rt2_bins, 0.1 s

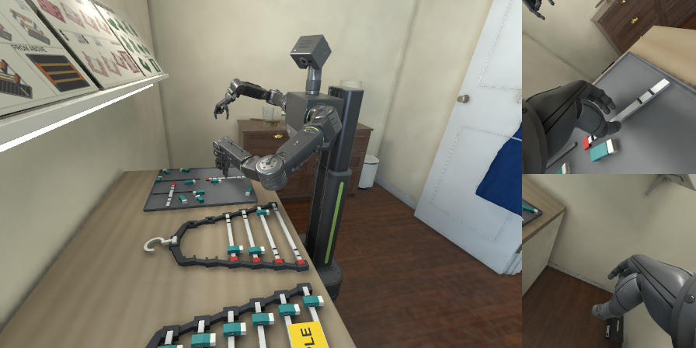R 441 -403 223, 0 0 -100, 96 -26 0, 36, tips 13 6 105, 12 72 106, 5 36 62, -8 34 56, -18 33 50. L 446 -3 33, 0 0 -100, -2 100 0, 20, tips 13 -23 104, 20 -56 106, 5 -56 105, -8 -33 55, -18 -33 50. Base. Camera 500 1042 523, -19 -89 -42, -98 20 4

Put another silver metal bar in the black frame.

0 128 128 128 128 128 128 141 128 128 128 128 128 128 128 128 128 128 128 128 128 128 128 128 128 126 128 128 128 190 128 128 128 128 128 128 128 128 128 128 128 128 128 128 128 128 128 128
